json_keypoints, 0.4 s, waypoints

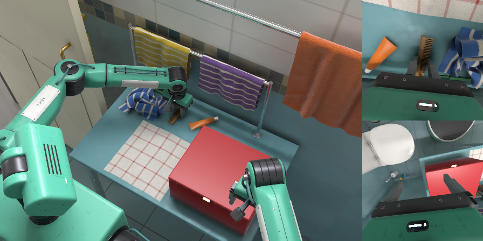R 361 -407 307, 0 0 -100, 0 100 0, 110. L 715 57 13, 4 0 -100, 2 100 1, 27. Base. Camera -87 -480 1328, 48 31 -82, 53 -85 -1
{"right": {"points": [360.8, -407.0, 427.3, 360.7, -471.6, 307.1, 360.5, -341.6, 307.4]}, "left": {"points": [710.4, 56.0, 133.1, 715.9, 80.2, 13.4, 714.8, 32.9, 13.1]}, "base": [0.0, 0.0, 0.000]}

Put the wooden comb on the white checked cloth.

{"right": {"points": [360.7, -407.1, 427.2, 360.6, -471.7, 307.0, 360.4, -341.7, 307.5]}, "left": {"points": [698.1, 55.5, 180.6, 707.9, 75.9, 60.7, 698.4, 33.4, 60.6]}, "base": [0.0, -0.3, 0.000]}
